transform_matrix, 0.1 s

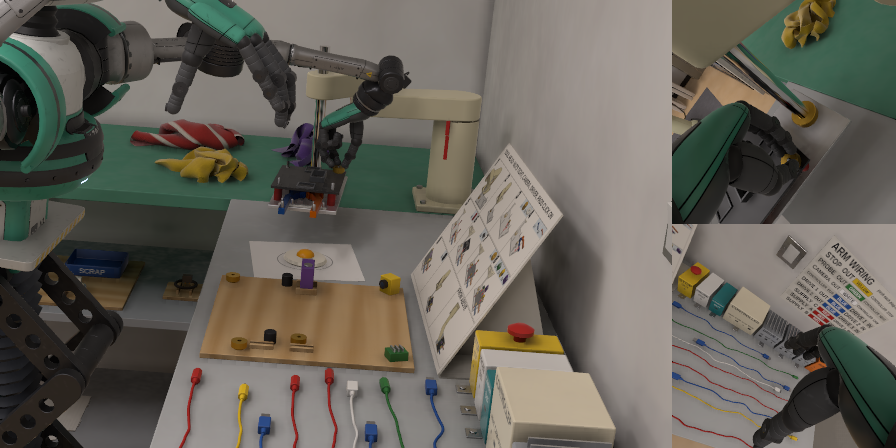R 393 -473 455, 0 0 -100, 100 0 0, 96, tips 15 -12 123, 21 106 124, 4 106 125, -13 107 122, -28 104 102. L 472 556 138, 1 0 -100, 91 -41 1, 7, tips 18 -37 123, 23 -57 124, 6 -62 125, -10 -40 61, -21 -40 55. Base. Camera 566 -1638 713, -4 95 -31, 99 7 8
right matrix: 0.000 1.000 0.004 0.393 1.000 0.000 0.002 -0.473 0.002 0.004 -1.000 0.455; gripper: 0.096; thumb: 0.015 -0.012 0.123; index: 0.021 0.106 0.124; middle: 0.004 0.106 0.125; ring: -0.013 0.107 0.122; little: -0.028 0.104 0.102
left matrix: 0.409 0.912 0.014 0.472 0.912 -0.409 0.000 0.556 0.006 0.013 -1.000 0.138; gripper: 0.007; thumb: 0.018 -0.037 0.123; index: 0.023 -0.057 0.124; middle: 0.006 -0.062 0.125; ring: -0.010 -0.040 0.061; little: -0.021 -0.040 0.055
base: 0.000 0.000 0.000

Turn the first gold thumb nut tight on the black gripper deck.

right matrix: 0.000 1.000 0.004 0.393 1.000 0.000 0.001 -0.472 0.001 0.004 -1.000 0.456
left matrix: 0.510 0.860 0.008 0.471 0.860 -0.510 -0.007 0.556 -0.002 0.010 -1.000 0.135; gripper: 0.000; thumb: 0.018 -0.058 0.114; index: 0.021 -0.049 0.121; middle: 0.005 -0.051 0.120; ring: -0.010 -0.040 0.059; little: -0.020 -0.040 0.054
